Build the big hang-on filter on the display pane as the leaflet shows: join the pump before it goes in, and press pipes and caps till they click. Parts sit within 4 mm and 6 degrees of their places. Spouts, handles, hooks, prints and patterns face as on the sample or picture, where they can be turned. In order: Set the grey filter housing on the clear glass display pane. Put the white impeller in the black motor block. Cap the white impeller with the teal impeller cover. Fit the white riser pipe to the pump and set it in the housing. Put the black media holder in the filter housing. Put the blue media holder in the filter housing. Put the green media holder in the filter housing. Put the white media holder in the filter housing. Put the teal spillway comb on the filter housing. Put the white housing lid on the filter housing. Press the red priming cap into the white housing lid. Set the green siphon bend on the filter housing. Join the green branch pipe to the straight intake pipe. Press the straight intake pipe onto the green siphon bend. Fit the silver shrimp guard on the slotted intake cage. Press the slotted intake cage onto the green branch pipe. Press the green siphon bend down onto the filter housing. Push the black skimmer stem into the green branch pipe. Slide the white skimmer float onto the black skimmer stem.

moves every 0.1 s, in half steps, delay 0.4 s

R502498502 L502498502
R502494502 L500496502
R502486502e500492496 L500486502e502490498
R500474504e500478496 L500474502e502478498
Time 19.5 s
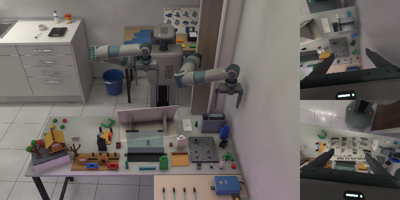C540 R487776622500600500600500499128e406724638 L612788573500600500600500499128e546757611

R500460504e500462496 L502458504e502462498
R500446504e500450498 L502446504e502450498
R502432502e502442498 L502434504e504440500
R502428502e504440498 L502428502e506436500
R502432502e504442498 L502432502e506438500
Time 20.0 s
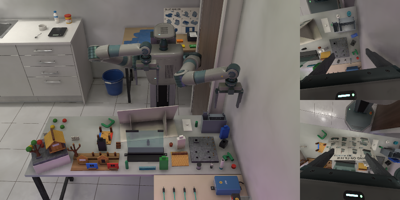C540 R487775622500600500600500499128e406723638 L612787573500600500600500499128e546756611

R502438502e502446496 L502436502e504442500
R502440502e502446496 L500440502e502444498
R502440502e502446496 L500440502e502444498
R500440502e502446496 L500440504e502446498
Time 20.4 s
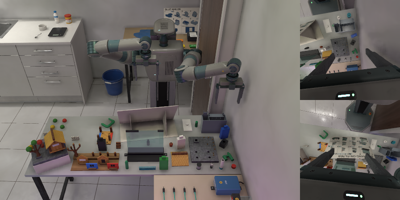C540 R487765622500600500600500499128e406714639 L612777573500600500600500499128e546747611

R500442504e500446496 L502442504e502446498
R500442504e500446496 L502442504e502444498
R502440504e502444496 L502440502e504442498
R502442502e502446496 L502442502e502444498
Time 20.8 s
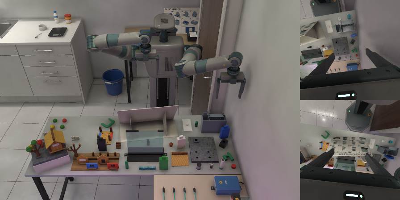C540 R487755622500600500600500499128e406704639 L612767573500600500600500499128e546737611

R502442502e502446496 L502442502e502446498
R502442502e502446496 L502442504e502446498
R502440502e502446496 L500442504e502444498
R502444504e500446496 L500444504e502446498
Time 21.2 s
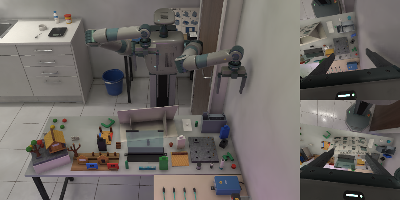C540 R487746622500600500600500499128e406695639 L612758573500600500600500499128e546728611

R500452504e498450494 L500452502e500452498
R500466504e498462494 L502466502e500464498
hold
hold
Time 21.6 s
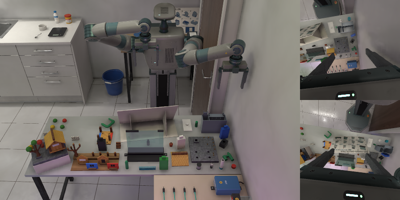C540 R487737622500600500600500499128e406686639 L612749573500600500600500500128e546718611

L500496502
R502496502
hold
hold
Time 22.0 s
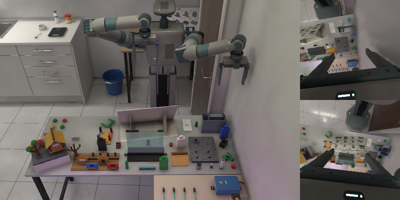C540 R487731622500600500600500499128e406679638 L612743573500600500600500499128e546712611

hold
B500497499
B501491497
B503481493
B505471490
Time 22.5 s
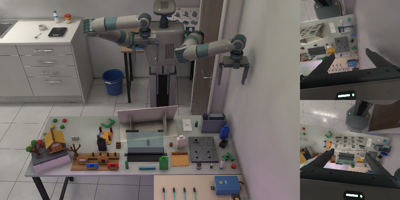C540 R487731622500600500600500499128e406678638 L612742573500600500600500499128e546711611

B506462487
B507455484
B508448481
B508442479
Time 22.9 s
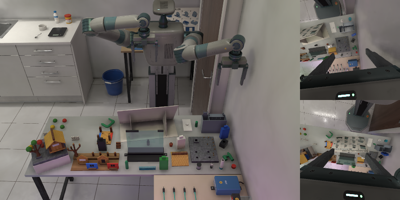C540 R482730622500600500600500498128e397678639 L606743571499600500600501498128e536711610

B508438478
B509435477
B510433475
B509431475
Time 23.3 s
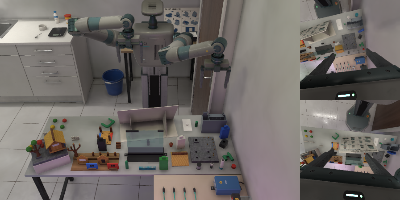C540 R459731620500600500600500494128e378678642 L581742565500600500600500494128e516711607

B509432476
B509435477
B509439477
B508443479
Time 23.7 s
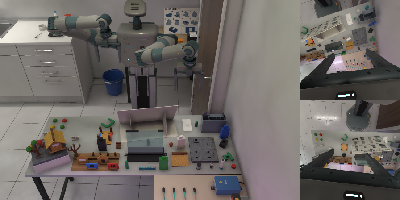C540 R424730622500600500599500487128e345678649 L542742558500600500599500487128e480711604

B507449482
B506457484
B506465487
L509500502 B505473490
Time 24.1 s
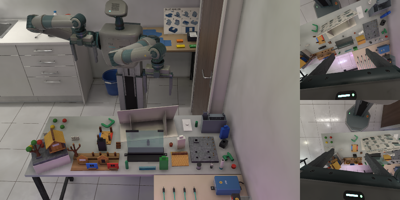C540 R387731625501600500598499480128e311678658 L500742553500600500598500480128e443711604

B503482494
hold
hold
hold
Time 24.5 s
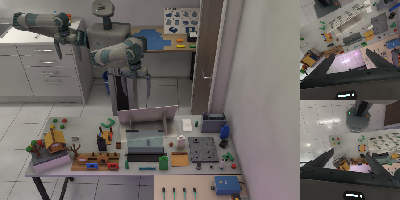C540 R363731630501600500597499475128e289678665 L472742552501600500597500475128e418711605

hold
hold
hold
hold
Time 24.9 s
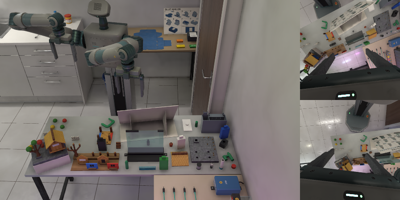C540 R358730630501600500597500474128e284678667 L467742552500600500597500474128e412711605

hold
hold
hold
hold
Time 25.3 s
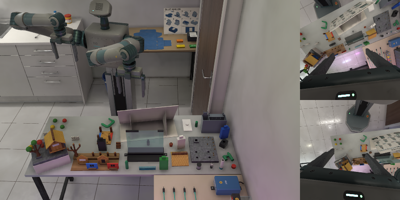C540 R358730630500600500597500474128e284678667 L467742552500600500597500474128e412711605

hold
hold
L503498503
L511492503500498498500
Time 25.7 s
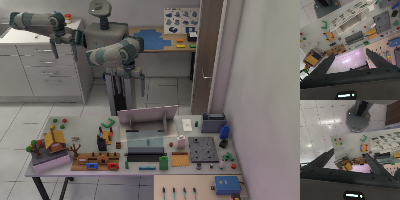C540 R358730630500600500597500474128e283678667 L467742552500600500597500474128e412711605

L530478505500496492500
L557456507500494484500
L585432510500490473500
L615408517500484465500
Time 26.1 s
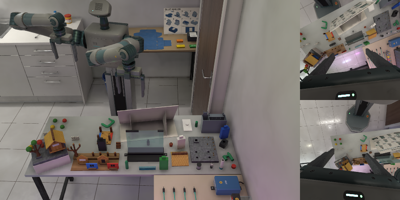C540 R358730630500600500597500474128e284678667 L467742552500600500597500474128e412711605

L641382530502478456500
L664356547504472448500
L681328567506468439500
L691302592510462432500
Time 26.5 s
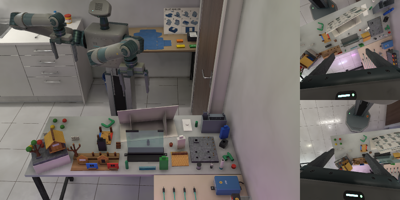C540 R358730630500600500597500474128e284678667 L476735553510600500597490478128e415710604

L691276618515454426500
L684254647520446421500
L666236674525440418500
L638224695531434416500
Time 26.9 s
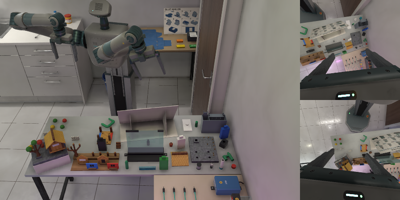C540 R358730630500600500597500474128e284678667 L502712560537593506593463492128e425703600

L602218708539428416500
L562216711546422419500
L519222699553418423500
L479236678559414428500
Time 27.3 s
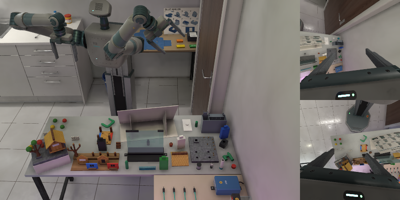C540 R358730630500600500597500474128e283678667 L530673582567568530569428510128e443694598

L446254643562412433500
L424276603565410439500
L413302556567412447500
L413332513569414454500
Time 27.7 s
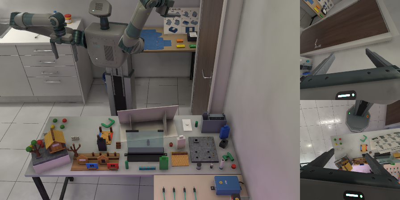C540 R359730630500600500597500474128e283678667 L540624618562519576522403507128e470683600

L420362474567418463500
L433392444564422468500
L450418422560428475500
L468440411555436480500
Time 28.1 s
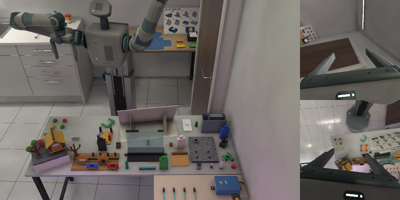C540 R359730630500600500597500474128e283678667 L528590631520475595495403476128e490678606

L484460407550444484500
L494474415542454488500
L501486428533464490500
L502492448525472494500
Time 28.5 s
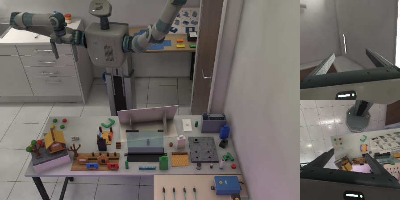C540 R359730630500600500597500474128e284678667 L519576622481448584496415447128e503678610

L501496469
hold
hold
hold
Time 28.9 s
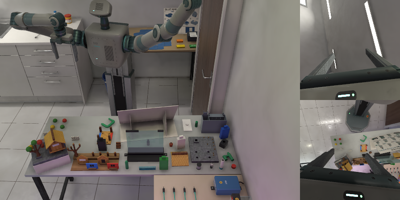C540 R359730630500600500597500474128e284678667 L519572607458433561508430429128e514678616

hold
hold
hold
hold
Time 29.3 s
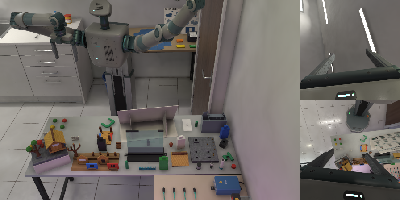C540 R359730630500600500597500474128e283678667 L519572605455431557510433427128e515678616

hold
L494500508500498498500
L488504509501492494500
L480510511500486490500
L470518513498480484500
L460526512497472478500
L447536509497466470500
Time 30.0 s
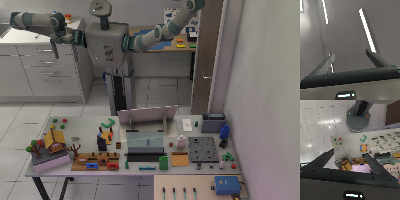C540 R359730630500600500597500474128e284678667 L519572605455431557510433427128e515678616

L435550501497460464500
L423568490500454457500
L417588473502450450500e559546514
L413610455505448445500e569550520
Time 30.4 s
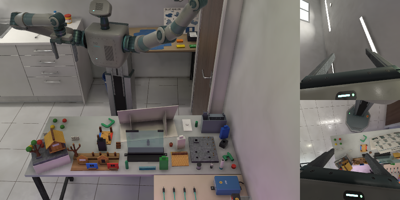C540 R359730630500600500597500474128e284678667 L515575606442436551512431429128e519681616

L413636437508446438500e570552526
L415664422509446434500e574556532
L423692410514446429500e574560533
L437722400517448424500e573564540
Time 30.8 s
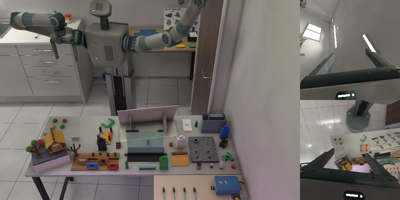C540 R359730630500600500597500474128e283678667 L503586603418453534513428432128e526687618

L455750398522452421500e572566544
L474776401526456420500e571568549
L496798415530462421500e570570553
L515812433533468422500e568572558
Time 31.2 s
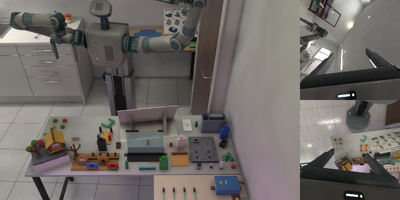C540 R359730630500600500597500474128e283679667 L490612590401485505508428431128e539696622

L532818455535474426500e562572559
L545816483538480429500e555570559
L552808510539486433500e550564560
L556792534538490437500e546562563
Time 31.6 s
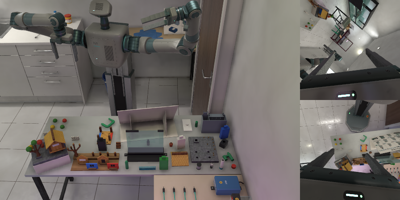C540 R359730630500600500597500474128e283678667 L486663573408533481495440420128e554711632

L557770556538494444500e539556560
L556744571535498450500e535554559
L551716582533502459500
L544686586531504466500
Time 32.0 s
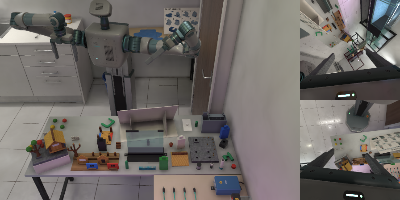C540 R359730630500600500597500474128e283679667 L494713571429568483485462409128e563722643

L537658584528506471500
L529628577523506476500
L520598567518506481500
L515568552513504487500
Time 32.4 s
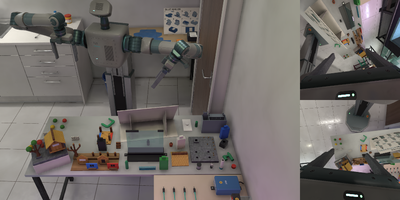C540 R359730630500600500597500474128e283679667 L501746581446584496479482404128e567729651

L508540535
L505520519
hold
L499500504502500500500
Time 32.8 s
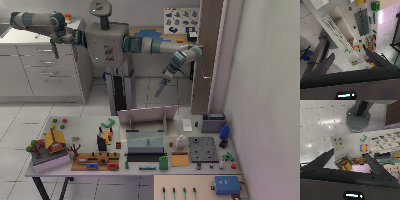C540 R359730630500600500597500474128e283679667 L506769593458590509474498403128e571736659

hold
hold
hold
hold
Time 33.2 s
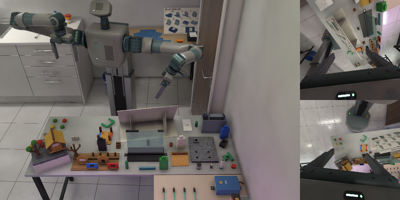C540 R359730630500600500597500474128e283679667 L507771596459591511474500403128e571736661

hold
L497496505
L496494507
hold
L497496505
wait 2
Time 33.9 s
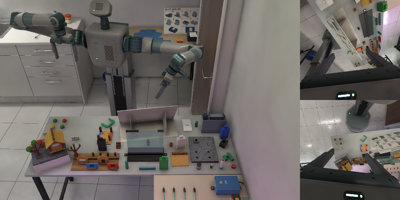C540 R359730630500600500597500474128e283679667 L507771596459590512474501403128e571736660

L509504504498504499460
L522514507497510497460
L546530511495520495460
L567544515492528494460e508518523
Re503506497 L586558516488536493460e510524533
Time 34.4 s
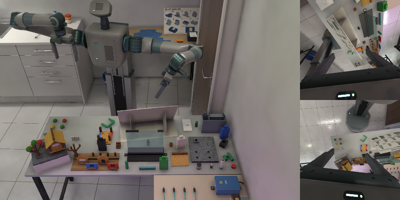C540 R359730630500600500597500474128e283679667 L507771596459590512474501403128e571736660

L601566519487542491481e509526537
L609570519485546489500e507524539
L612572520485548489500e507522539
L614572520485548489500e507518539
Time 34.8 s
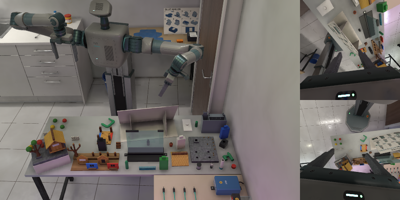C540 R359730630500600500597500474128e284679667 L515776597463592513464498407042e572739664

L614574520487548489500e506522540
L614574520487548487500e506520540
L613574518485548487500
L613574518485548487500
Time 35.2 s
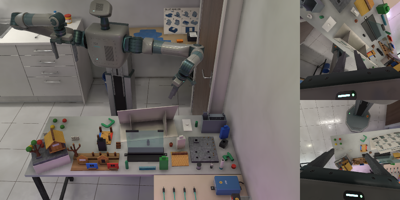C540 R359730630500600500597500474128e284679667 L530786599469594514444494417033e574742670

L613574518485548489500
L613572518485548489500
L613572518485548487500e503514536
L613572518485548487500e502514534
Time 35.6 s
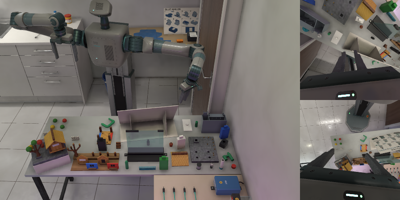C540 R359730630500600500597500474128e283678667 L548799602479597514424492435033e575745676

L613572516485548487500e501514531
L613572516485546487500e501512522
L609570515487546489500e499510523
L596566514487542489500e500510516
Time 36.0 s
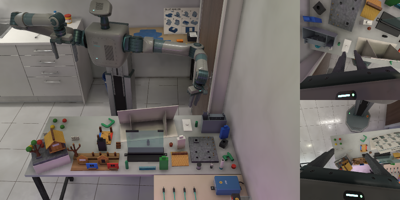C540 R359730630500600500597500474128e283678667 L567811604487599510409492458033e575747683

L581560513489534490500e500510508
L556550509492524494500
L536540506495516495500
L517528504
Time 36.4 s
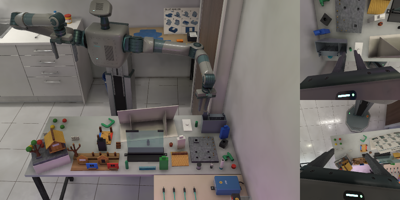C540 R359730630500600500597500474128e283679667 L585823606495600505401496483033e575749687

L507518502
hold
hold
hold
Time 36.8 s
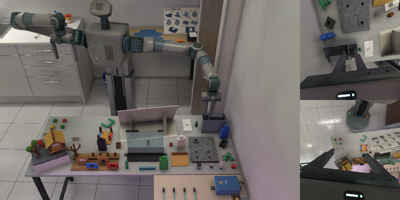C540 R359730630500600500597500474128e283679667 L596832608499600501400499500033e575750689

hold
hold
hold
hold
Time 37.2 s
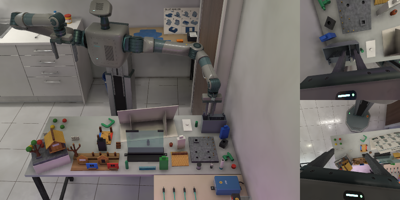C540 R359730630500600500597500474128e283679667 L597835608500600500400500501033e575750688

L499508502
L499520502
L498536500
L500548500
L500556500e498502482
L499554502e498506482
L499540502
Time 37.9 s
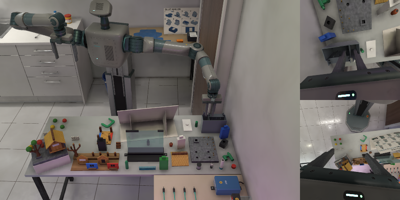C540 R359730630500600500597500474128e283679667 L597837608500600500400500501033e575750688

L499526502
L499514502
hold
hold
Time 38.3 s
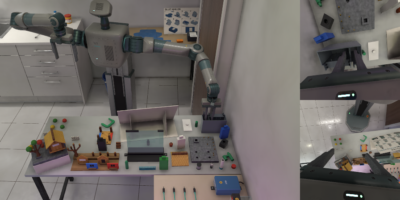C540 R359730630500600500597500474128e283679667 L597847607500600500400500501033e575751685

hold
L499498502498500499467
hold
hold
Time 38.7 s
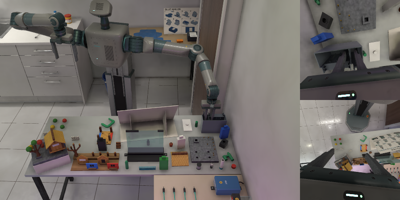C540 R359730630500600500597500474128e283679667 L597849607500600500400500501033e575751684

L499496502500500500500
L499494502
L499488502
L499476502
L496456501
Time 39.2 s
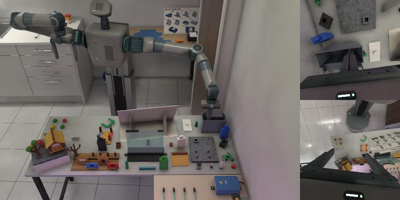C540 R359730630500600500597500474128e283679667 L597849607500600499400500501002e575751685

L491434498
L479410491e501496512
L466394486e501496506
L451382477e500496502
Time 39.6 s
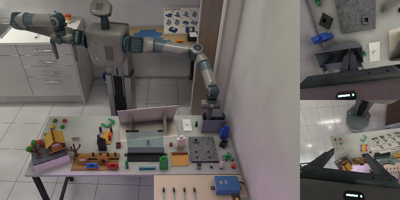C540 R359730630500600500597500474128e283679667 L597848607500600500400500501002e575751685

L442376471e501488487
L434372467e501486477
L431370463e500482465
L429368464e498484459
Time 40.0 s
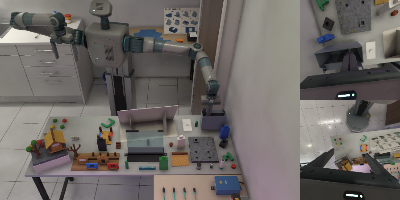C540 R359730630500600500597500474128e283679667 L594836606500600500400500501002e575750688

L429368464
L429368464
L427372464
L420384460
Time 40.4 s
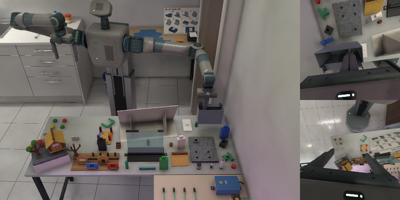C540 R359730630500600500597500474128e283679667 L583814600500600500400500501002e575748684

L411402456
L399428448
L389454441
L377474435
